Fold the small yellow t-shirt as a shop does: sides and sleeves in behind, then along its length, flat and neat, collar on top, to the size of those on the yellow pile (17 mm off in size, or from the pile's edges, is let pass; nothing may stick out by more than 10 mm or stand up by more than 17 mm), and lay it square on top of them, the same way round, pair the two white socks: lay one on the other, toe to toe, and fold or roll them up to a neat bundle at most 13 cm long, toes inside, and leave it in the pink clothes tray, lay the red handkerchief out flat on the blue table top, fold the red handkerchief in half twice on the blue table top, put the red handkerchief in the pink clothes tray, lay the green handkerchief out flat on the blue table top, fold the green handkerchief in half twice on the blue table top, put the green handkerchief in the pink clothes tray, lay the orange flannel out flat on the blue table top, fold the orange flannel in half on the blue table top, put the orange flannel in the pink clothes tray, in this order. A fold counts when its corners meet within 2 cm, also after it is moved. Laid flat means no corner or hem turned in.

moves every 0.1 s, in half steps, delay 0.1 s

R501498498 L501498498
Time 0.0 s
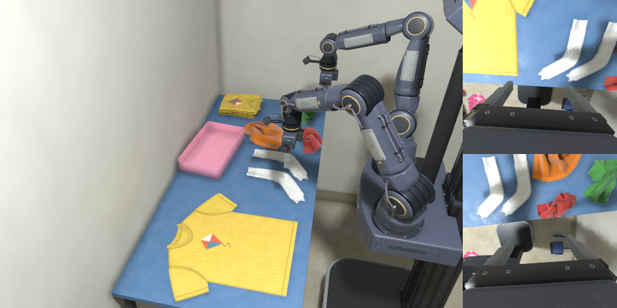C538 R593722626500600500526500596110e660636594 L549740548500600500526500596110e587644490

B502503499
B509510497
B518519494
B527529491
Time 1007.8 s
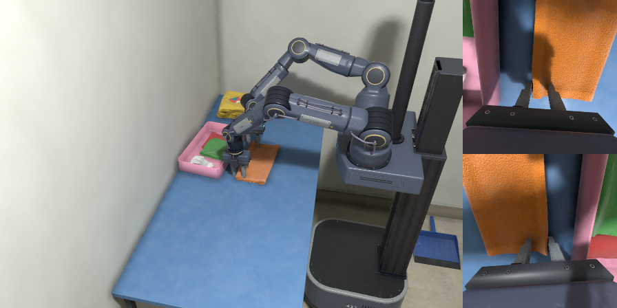C538 R521795642509599495406510531033e572687669 L503795587511599498594489469033e538682549

R507504498 L507504498500500500500
R504504499499500497497 L507506498500500500497
R507504498 L508506496501500498500
R504504499500500500497 L505504497501500498497
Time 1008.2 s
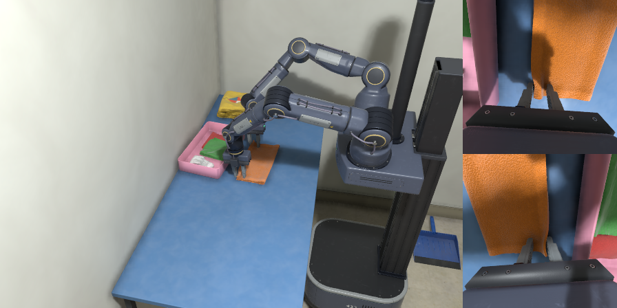C538 R522795642511599494406512531027e572687669 L503795587511599498594489469027e538682549

R507504498500500500500 L508504496499500497500
R504504499500498500497 L507506498498500499497
R507504498501500498500 L507504498
R506504500501500498497 L507504498501500498496
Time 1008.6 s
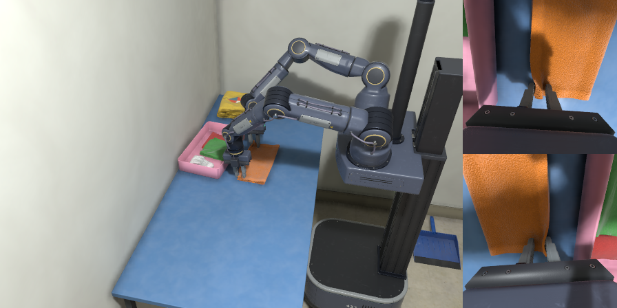C538 R522795642511599494406512531022e572687669 L504795587512599498594488469022e538682549

R507504498 L508506496
R507504498498500499496 L508506496499500497497
hold
R506504500501500498496 L507506498498500499497
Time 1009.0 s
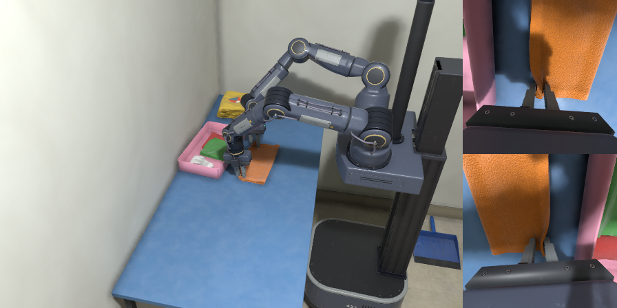C538 R523795641512599494406513531017e572687669 L505795586514599497594486469016e538682549

R507504498501500498500 L507504498
R507504498499500497493 L507504498501500498493
R507504498499500497493 L508504496501500498493
R504504499 L506506496
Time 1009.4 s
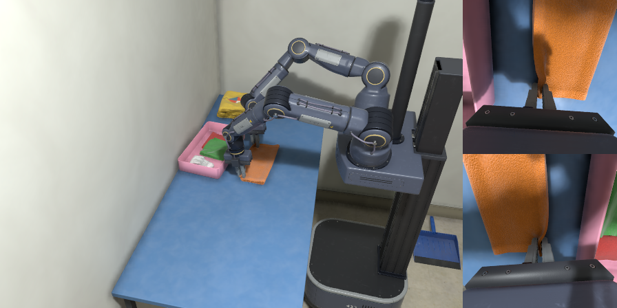C538 R524795641514599493406515531006e572687669 L505795586515599497594485469008e538682549

hold
hold
R504504499500500500490
L505506497499500497500
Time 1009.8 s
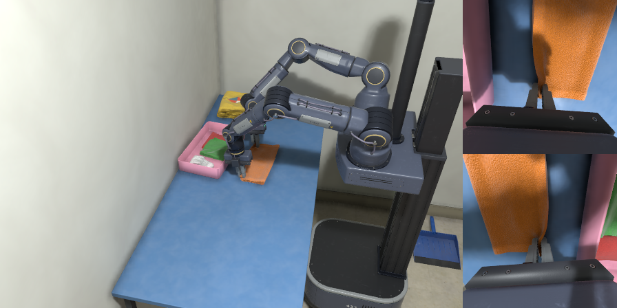C538 R524795641514599493406515531004e572687669 L506795586515599497594485469008e538682549

hold
hold
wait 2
R504502499501500498500 L505502497
R504496499 L505498497
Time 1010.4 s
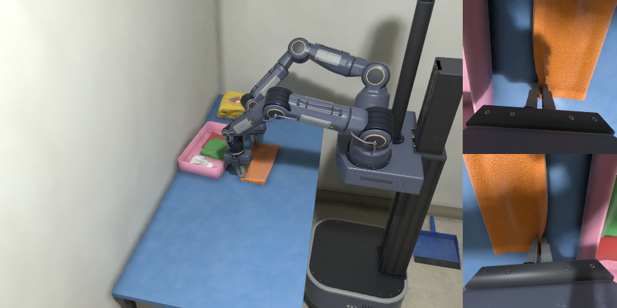C538 R524795641514599493406515531004e572687669 L506795586515599497594484469007e538682549

R506490500499500496500 L505492497499500497500
R506486500497500495500 L505486497499500496500
R504482499497500495500 L505482497499500496500
R504478499499500496500 L505480497497500495500
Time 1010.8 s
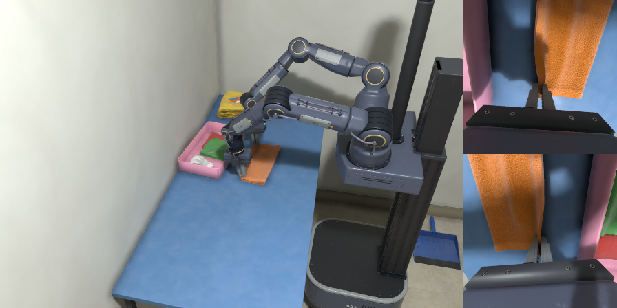C538 R525792641517598492407519531004e572686669 L506792586518598496593482469007e538681549

R504478499499500496500 L505480497
R504480499499500496500 L504480499499500497500
R505486497 L504484499499500497500
R505490497499500497500 L504490499499500497500
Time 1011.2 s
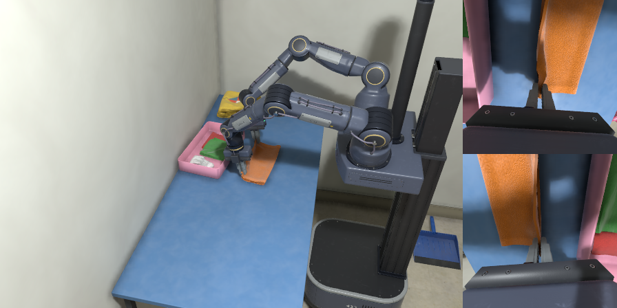C538 R525788641519598492407521531004e573684669 L507789586520598495593479469007e538679549

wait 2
L501498498
hold
R502498501
R503494499 L503494499
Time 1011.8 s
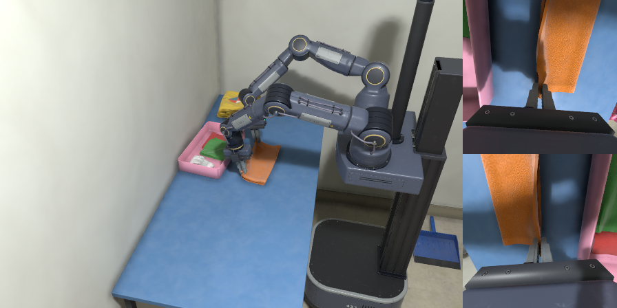C538 R525788641520598491407522530004e573684669 L507788586521598495593478469007e538679548

R504488499 L504488499502500501500
R505480497499502502500 L504478499
R507474498 L507474498502498501500
R509470499499500502500 L507470498
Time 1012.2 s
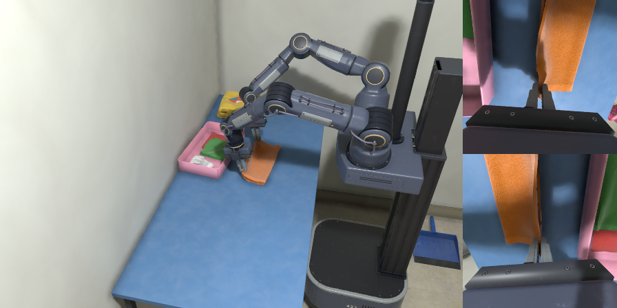C538 R526784640519598491407521531004e574681670 L508784585521598496593479469007e539675547

R509468499501500503500 L507468498503500503500
R509468497501500504500 L509468497
R510470495501500504500 L512468496503500505500
R512472496501500504500 L513470498503500505500
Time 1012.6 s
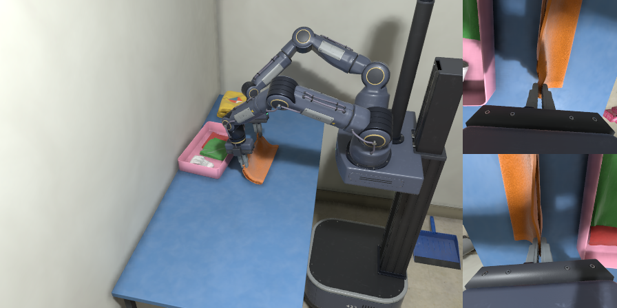C538 R527778640516598491407518531004e577675671 L509778585518598498593482469007e541669545

R514474496501500504500 L513474498503500505500
R511478498 L509480497
R507484498499500502500 L508486496501500503500
R504492499499500502500 L505492497
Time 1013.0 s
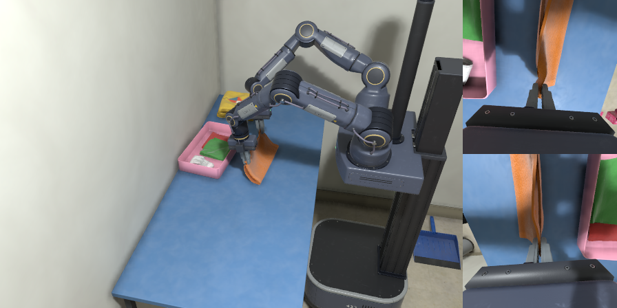C538 R529774639514599492406516531004e579670672 L511774584516599499594485469007e543664543

hold
L502498501
hold
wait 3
R503492499501500503500 L504492499
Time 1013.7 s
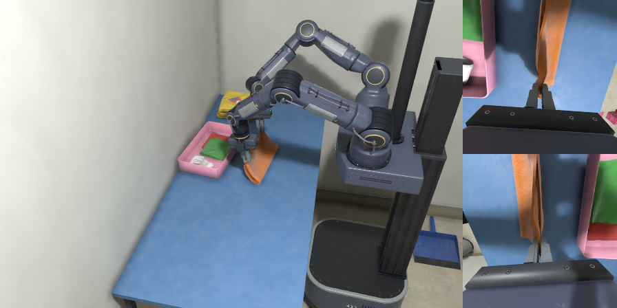C538 R530774639513599491406515531004e579669672 L511773584516599499594485469007e543663542

R505484497 L507484498501500503500
R507474498503500505500 L509474499502500507500
R509468497502500507500 L509468497504500508500
R511462499501500509500 L509462499504500508500
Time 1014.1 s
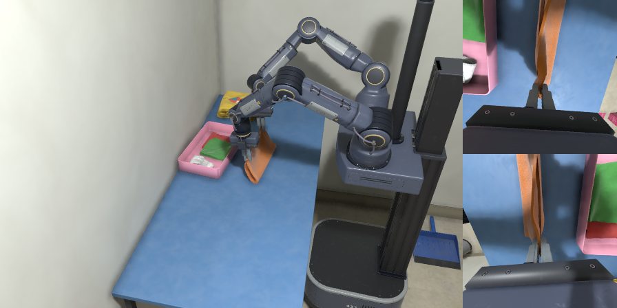C538 R530769639510599493406511532004e582665672 L513769584512599501594489469007e546658541

R511460499501500509500 L506460500502500507500
R509458503504502508500 L504458506502502507500
R509458505504504508500 L504458508502502507500
R511460506502504507500 L503458509502504507500
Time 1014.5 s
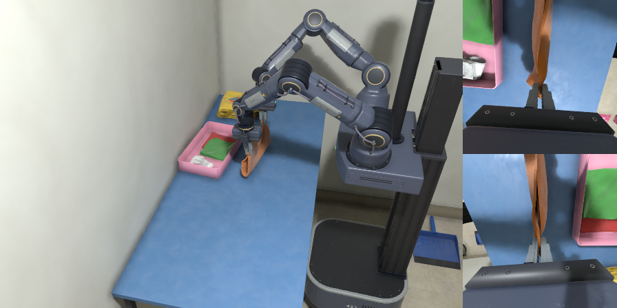C538 R532759640503600495406505534004e587656673 L513759585506600502594495467007e550651539

R510460508502504507500e527476509 L502460511502504507500
R509458510503504505500 L502460511503504505500
R509458510503504503500 L504460512501504504500
R509462510 L502462511
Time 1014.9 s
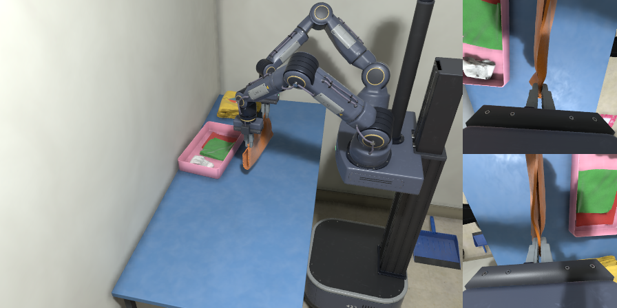C538 R534752642500600496407501536004e593651674 L514752588503600503594499465007e554647538

R509468510501504503500 L501466511499504502500
R506474506 L502474507
R505480504502502501500 L502480507499502502500
R503488503 L501488503
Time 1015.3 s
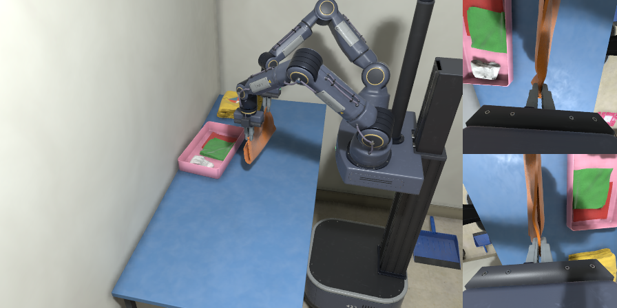C538 R535746643499600497407501537004e597647674 L514746590502600503593499463007e556644539

hold
hold
hold
hold
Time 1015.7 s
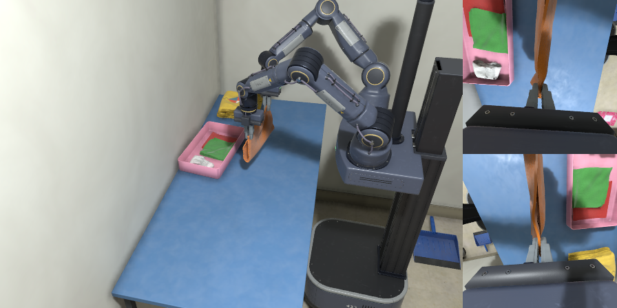C538 R535746644500600497407501537004e597647674 L513746590501600503593500463007e556644539

hold
hold
B506500500
B518499500
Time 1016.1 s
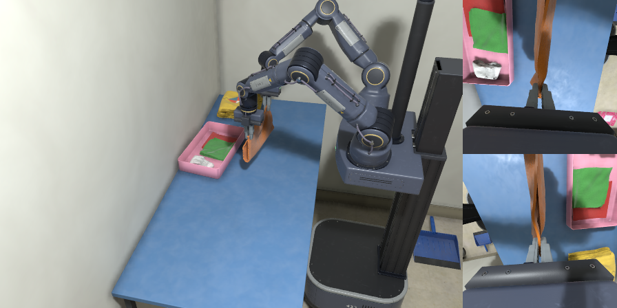C538 R535746644499600497407500537004e596647674 L513746590501600503593500463007e555644539

B533497500
B545496500
B551496500
B554496500
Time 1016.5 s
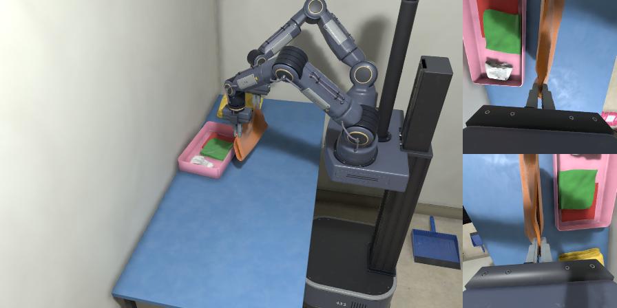C538 R518746650500600497407501538004e580647680 L496746596502600502593499463007e539645545

B552496500
B545496500
B532497500
R508496496501502503500 B519498500
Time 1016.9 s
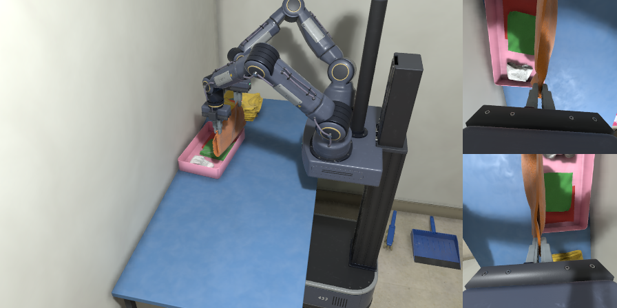C538 R500746657500600497407501537004e562647687 L478746603502600502593499463007e522644552

hold
R505496497
hold
hold
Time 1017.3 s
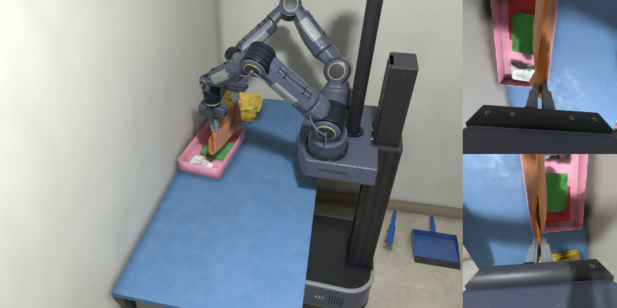C538 R500746657499600498408500538004e561647687 L478746603501600503593500463007e520644552

hold
hold
hold
hold
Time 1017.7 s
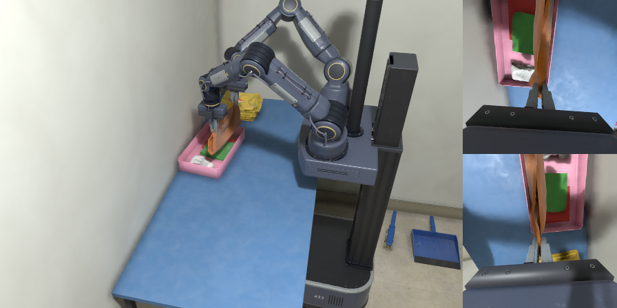C538 R499746657499600498408500538004e561647688 L478746603502600503593500463007e520644552

hold
hold
R500504500 L503504499
R500510500500500500500 L503510499499500497500
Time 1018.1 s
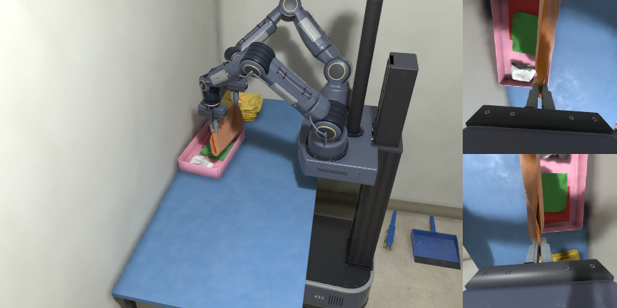C538 R499746657499600498408500538004e561647688 L478746603501600503593500463007e520644552

R500516500 L503516497497500495500
R500522500500498500500 L503522497498498493500
R499526497 L505526497498498493500
R499528497498498499500 L503528497498500493500
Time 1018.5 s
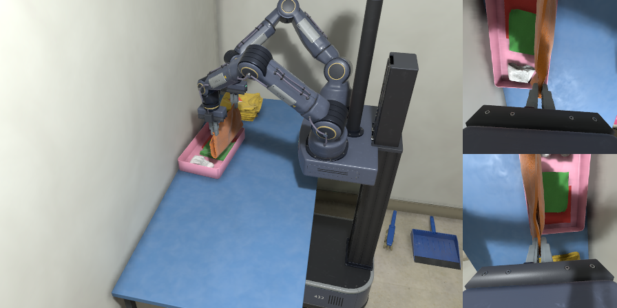C538 R499751657500600497407501537004e558650688 L478751603506600501593495464007e517648554

R499528497 L503528499496500492500
R498530499 L503528497496498492500
R498528499500498500500 L505526497497498495500
R498524499 L503524497497498495500
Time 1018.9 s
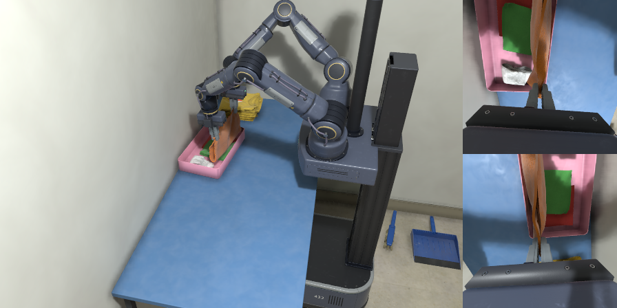C538 R498758657501600496407502536004e555653688 L478757603511599499593489465007e514652556

R500518500501498498500 L503518499497500495500
R500512500 L503512499499500496500
R500506500500500500500
L503500499
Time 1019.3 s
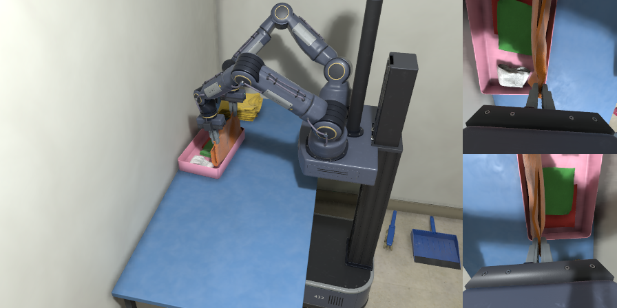C538 R497761657502600496406503535004e553655688 L478760602514599498593486465007e512655557

R503498499
hold
hold
hold
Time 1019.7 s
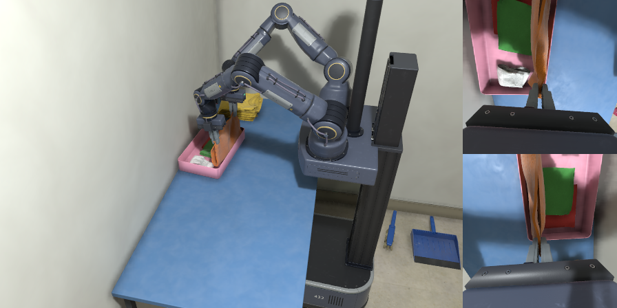C538 R498761657502600496406503535004e553655688 L478760603514599498593486465007e512655557

L503498499
L504498499
hold
hold
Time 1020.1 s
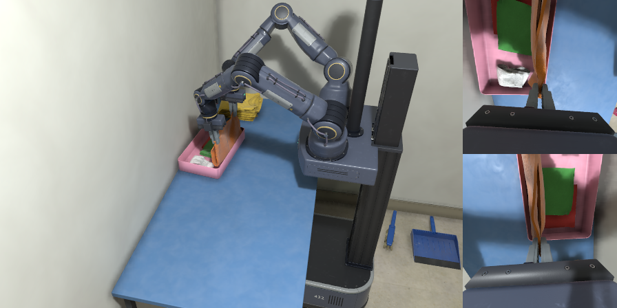C538 R498761657502600496406503535004e553655688 L479760603514599498593486465007e512655557

hold
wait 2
R497500501 L500498500
R493500502500500500500 L497498501
R490502505 L493500502
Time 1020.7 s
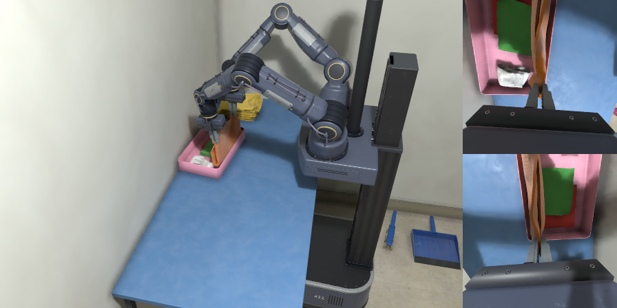C538 R497761657502600496406503535004e553656688 L478760603514599498593486465007e512655557

R485502506499500497500 L493502502
R485506506 L493506502
R489510502499500497500 L492508504
R492514504499500497500 L493510502498500499500
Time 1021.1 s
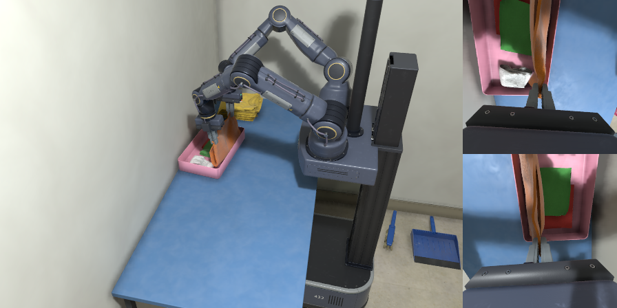C538 R494763658504600495406505535004e550659688 L476761603514599498593486465007e511657558

R492518504499500496500 L495512503
R493520502497500495500 L495514503501500498500
R493516502497500495500 L491514503501500498500
R491514503497500495500 L486512504
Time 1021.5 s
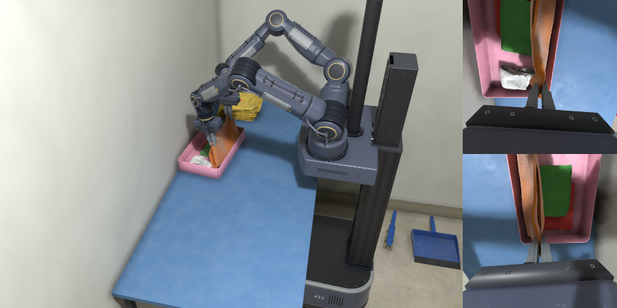C538 R492767659508600494407509535004e548664688 L474764604515599498592485465007e509660559

R488514504498500493500 L488514504499500497500
R490514505498500493500 L486512504
R489514502498500493500 L485512506
R489514502 L485510506
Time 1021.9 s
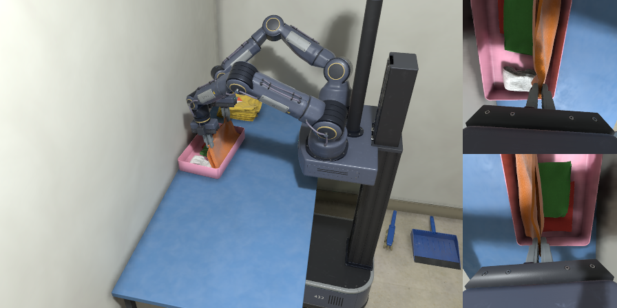C538 R489770660512599492407514535004e544670687 L471767605516599497592484465007e507665561

R488514504499500497500 L488512504499500502500
R487512506499500497500 L486510504
R488514504 L487510506501500503500
R488514504499500497500 L487510506501500503500
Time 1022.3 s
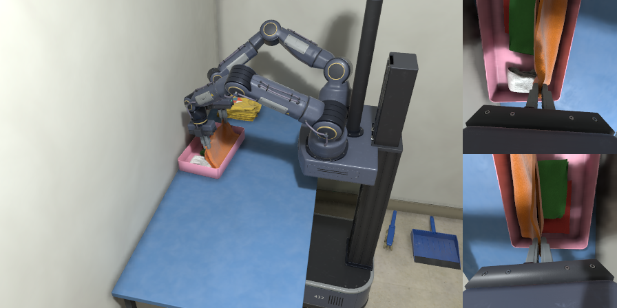C538 R486773661514599491408516534004e542674687 L468770607516599497592484465007e506668563

R488514504 L486508504501500503500
R488514504 L486510504503500505500
R490516505502500501500 L486510504503500505500
R488516504501500503500 L486510504502500507500
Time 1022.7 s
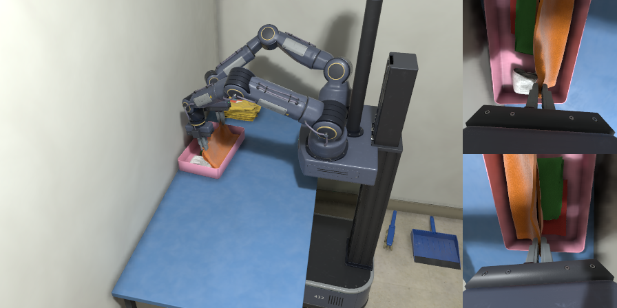C538 R482777663514599491408516534004e540678686 L464773608512599499593488465007e505671564

R489516502501500503500 L486510504502500507500
R490514505503500505500 L488510504502500507500
R491514503 L490510505502500507500
R493510502 L492506504503500505500
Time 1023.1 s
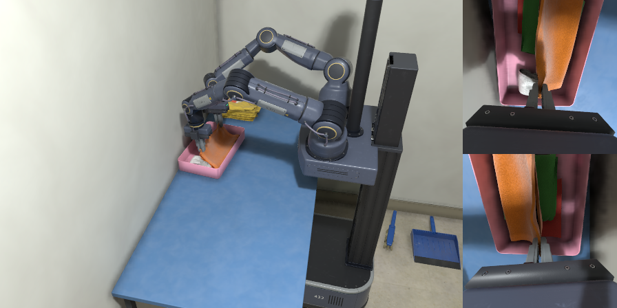C538 R480780663512599492407514534004e538681685 L461775609508600500593493465007e505672565

R497508501499502502500 L495504503
L497502501501500503500
R502500501
hold
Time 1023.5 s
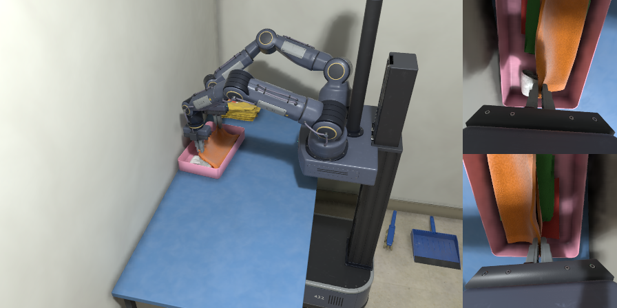C538 R479782664511599492407513535004e538682685 L460776609506600501593494465007e505673565

hold
hold
R501500498502500501500 L500498500
R500502500 L500500500
R500506500501500503500 L498504499501500503500
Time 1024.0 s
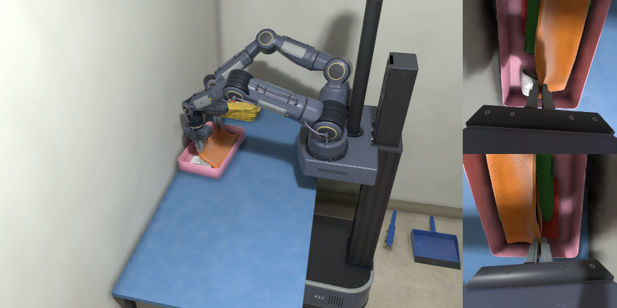C538 R479782664511599493407512535004e538682684 L460776610506600501593494465007e505673565

R497508501 L498508499503500505500
R497510501501500504500 L497510501
R497510503503500505500 L496508501501500504500
R497512503503500505500 L496510501501500504500
